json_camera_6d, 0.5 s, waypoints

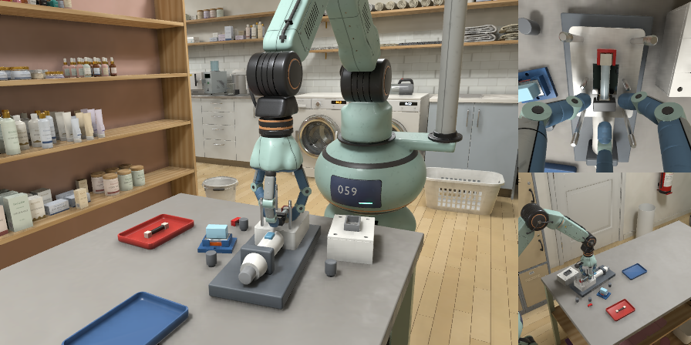R 34 77 729, 3 96 27, 67 18 -72, 36, tips 0 -27 147, 23 13 147, -22 13 146. Base. Camera 1145, -3 -97 -26
{"arm": {"position": [0.034, 0.077, 0.729], "rotation": [0.743, -0.206, 0.637, 0.669, 0.183, -0.720], "gripper": 0.036, "thumb": [0.000, -0.027, 0.147], "index": [0.023, 0.013, 0.147], "middle": [-0.022, 0.013, 0.146]}, "base": [0.000, 0.000, 0.000]}

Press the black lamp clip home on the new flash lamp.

{"arm": {"position": [0.035, 0.059, 0.729], "rotation": [0.770, -0.179, 0.612, 0.637, 0.186, -0.748], "gripper": 0.037, "thumb": [0.000, -0.026, 0.146], "index": [0.022, 0.013, 0.147], "middle": [-0.022, 0.013, 0.147]}, "base": [0.000, 0.000, 0.000]}
